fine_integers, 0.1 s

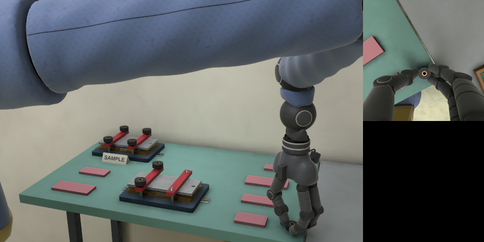R 734 -351 825, 0 0 -100, -11 -99 0, 20, tips 0 -22 176, 15 21 178, -15 20 178. Base. Camera -56 -875 1376, 62 72 -31, 75 -66 -2
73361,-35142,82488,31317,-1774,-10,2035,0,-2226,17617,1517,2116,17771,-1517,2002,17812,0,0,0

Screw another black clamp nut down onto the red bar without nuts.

73366,-35107,82870,31333,-1570,-18,528,0,-1470,17358,1517,1611,17596,-1517,1265,17611,-1,0,2
